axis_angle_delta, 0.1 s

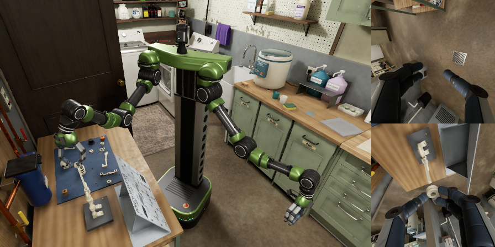R 789 -67 394, 14 38 -91, -73 66 17, 16, tips 0 -18 146, 12 17 146, -12 12 145. L 329 834 102, 60 -17 -78, -65 46 -60, 40, tips 0 29 146, 12 -28 147, -12 -28 147. Base. Camera 1125 692 1069, -71 -43 -55, -52 85 2

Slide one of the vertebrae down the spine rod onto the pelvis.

right position: 0.0 -0.1 -0.7; gripper: 0.1; thumb: 0.0 0.3 -0.1; index: 0.0 -0.6 -0.2; middle: 0.0 0.0 0.0
left position: 0.0 0.0 0.0; gripper: 4.0; thumb: 0.0 -0.1 0.0; index: 0.0 0.0 0.0; middle: 0.0 0.0 0.0
base: 0.0 0.0 0.0
